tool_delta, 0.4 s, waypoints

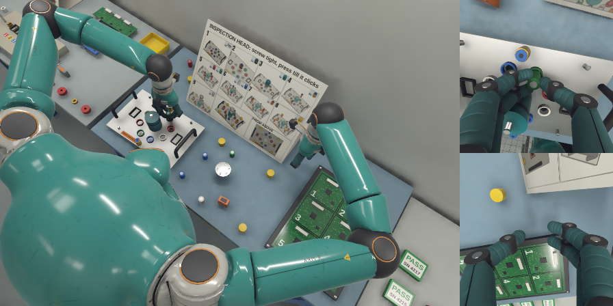R 238 799 363, 0 100 0, 71 0 71, 30, tips 0 -24 145, 12 23 147, -12 23 147. L -189 846 549, -5 100 2, 89 6 -46, 6, tips 0 11 145, 12 -12 146, -12 -11 146. Base. Camera 897, 2 90 43, 100 -2 0

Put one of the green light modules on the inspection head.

R500499499501500500499t500501500i500500500m500500500 L501500511500500500494t500482491i500517493m500516493 B499500500
